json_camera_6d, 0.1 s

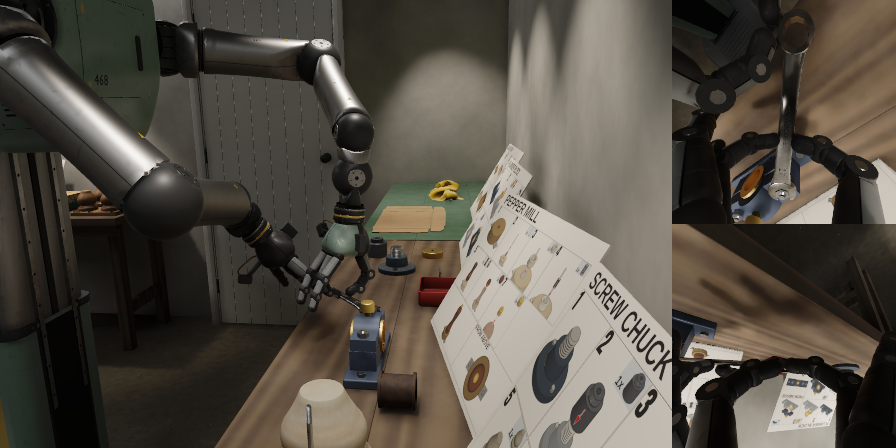R -49 126 1132, 65 68 34, -42 -5 91, 3, tips 0 -11 129, 23 102 129, 0 9 130, -23 102 130. L 13 141 1058, -8 98 16, 85 -2 52, 11, tips 0 17 129, 23 -77 145, 0 -12 131, -23 -78 145. Base. Camera 435, -4 -98 -21
{"right": {"position": [-0.049, 0.126, 1.132], "rotation": [-0.632, 0.734, -0.247, -0.417, -0.053, 0.907], "gripper": 0.003, "thumb": [0.000, -0.011, 0.129], "index": [0.023, 0.102, 0.129], "middle": [0.000, 0.009, 0.130], "ring": [-0.023, 0.102, 0.130]}, "left": {"position": [0.013, 0.141, 1.058], "rotation": [-0.518, -0.180, 0.836, 0.852, -0.023, 0.523], "gripper": 0.011, "thumb": [0.000, 0.017, 0.129], "index": [0.023, -0.077, 0.145], "middle": [0.000, -0.012, 0.131], "ring": [-0.023, -0.078, 0.145]}, "base": [0.000, 0.000, 0.000]}

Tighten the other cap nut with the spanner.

{"right": {"position": [-0.038, 0.124, 1.138], "rotation": [-0.651, 0.728, -0.216, -0.373, -0.060, 0.926], "gripper": 0.008, "thumb": [0.000, -0.012, 0.129], "index": [0.023, 0.103, 0.129], "middle": [0.000, 0.014, 0.134], "ring": [-0.023, 0.104, 0.128]}, "left": {"position": [0.017, 0.140, 1.060], "rotation": [-0.476, -0.179, 0.861, 0.876, -0.013, 0.482], "gripper": 0.000, "thumb": [0.000, 0.010, 0.126], "index": [0.023, -0.078, 0.145], "middle": [0.000, 0.002, 0.122], "ring": [-0.023, -0.078, 0.145]}, "base": [0.000, 0.000, 0.000]}
